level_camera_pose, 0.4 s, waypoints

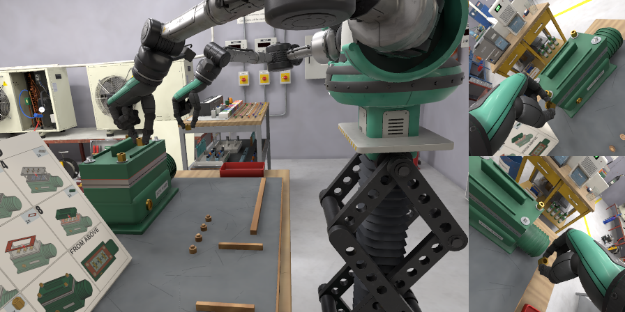R -150 168 992, 1 100 0, -100 1 4, 4, tips 15 33 124, 16 60 125, 6 45 62, -10 43 56, -22 42 51. L -212 143 700, 0 100 0, 89 0 -46, 4, tips 15 -33 124, 16 -60 125, 7 -45 63, -10 -42 56, -22 -41 51. Base. Camera 374, -2 27 96, 100 6 0
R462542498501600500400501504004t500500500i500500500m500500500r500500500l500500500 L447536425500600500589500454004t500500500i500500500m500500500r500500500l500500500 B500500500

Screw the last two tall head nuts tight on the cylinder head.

R446534484500600500401500517000t501513496i502487496m500500501 L422534429501600500587499450000t501487496i502513496l501500501
